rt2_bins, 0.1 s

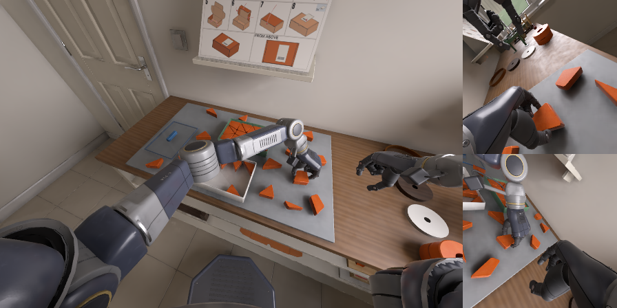R 383 -379 171, 0 0 -100, 98 18 0, 21, tips 15 21 124, 15 72 126, 6 44 74, -10 40 66, -22 39 59. L 469 -255 40, 0 0 -100, 22 98 0, 28, tips 15 -16 124, 15 -75 125, 6 -43 73, -10 -40 65, -21 -39 59. Base. Head 5 50. Camera 110 4 578, 64 6 -77, 9 -100 0

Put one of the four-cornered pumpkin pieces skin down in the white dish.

0 128 128 128 128 128 128 200 128 128 128 128 128 128 128 128 128 128 128 128 128 128 128 128 128 131 128 128 128 222 128 128 128 128 128 128 128 128 127 128 128 127 128 128 128 128 128 128 128 128
